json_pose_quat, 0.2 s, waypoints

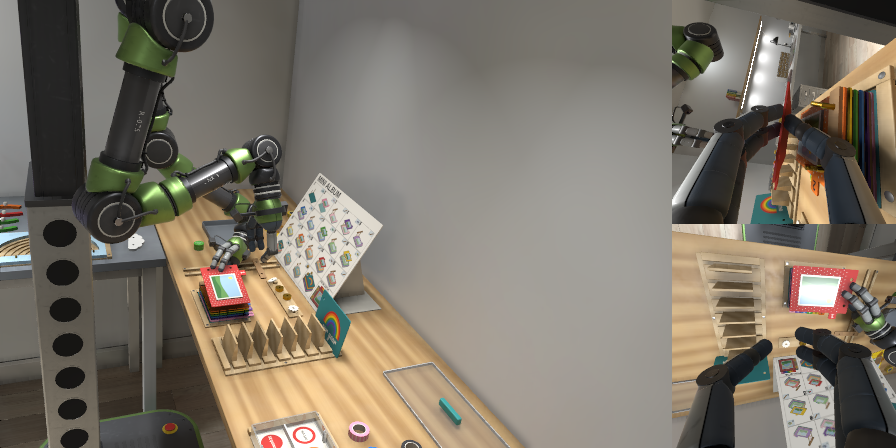R 301 -174 1036, 1 25 -97, -15 96 24, 25, tips 0 -22 146, 12 20 147, -12 20 147. L 253 26 885, -61 -79 -2, -7 8 -99, 0, tips 0 7 145, 12 -7 147, -12 -7 147. Base. Camera -90 -1306 1629, 42 82 -39, 91 -40 12
{"right": {"position": [0.301, -0.174, 1.036], "rotation": [0.016, -0.075, 0.989, 0.125], "gripper": 0.025, "thumb": [0.000, -0.022, 0.146], "index": [0.012, 0.020, 0.147], "middle": [-0.012, 0.020, 0.147]}, "left": {"position": [0.253, 0.026, 0.885], "rotation": [0.260, -0.198, -0.687, 0.649], "gripper": 0.000, "thumb": [0.000, 0.007, 0.145], "index": [0.012, -0.007, 0.147], "middle": [-0.012, -0.007, 0.147]}, "base": [0.000, 0.000, 0.000]}

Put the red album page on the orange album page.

{"right": {"index": [0.012, 0.021, 0.147], "middle": [-0.012, 0.021, 0.147]}, "left": {"position": [0.254, 0.032, 0.878], "rotation": [0.258, -0.201, -0.679, 0.658], "thumb": [0.000, -0.003, 0.141], "index": [0.012, 0.001, 0.143], "middle": [-0.012, 0.002, 0.143]}}
